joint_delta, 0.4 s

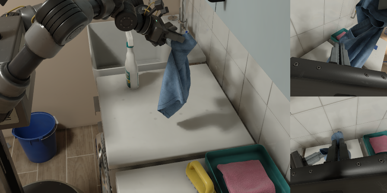R joints 140 14 -122 99 -56 -15 -8, 683 -125 415, 88 2 -48, 2 -100 0, 7. L joints 100 23 -92 85 -23 -3 100, 708 -37 318, 53 -78 -33, -83 -56 0, 2. Torso joints 703. Base. Camera 389 -1177 995, 12 79 -61, 98 -18 -3

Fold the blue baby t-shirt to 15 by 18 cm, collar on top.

R483503499466526522451501 L551512490475445560524498 B500500500
